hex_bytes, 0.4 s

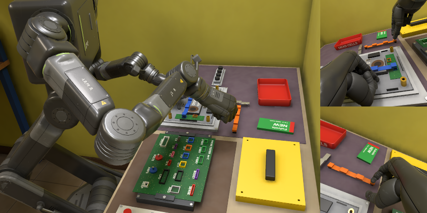R 148 592 860, 13 95 30, 95 -2 -32, 10, tips 15 29 124, 15 65 125, 7 44 68, -10 41 60, -22 40 54. L 5 620 992, 23 87 -43, -96 27 3, 0, tips 21 -44 80, 17 -48 124, 6 -44 74, -10 -40 66, -23 -38 60. Base. Camera 636, -5 53 85, 100 10 0

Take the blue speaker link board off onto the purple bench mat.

9013807C58117E87BAE2F8008008008008008008017FF80680280583A7FA80080E800800800800800800FFF800800800800800800800800800800800800800800800800800800
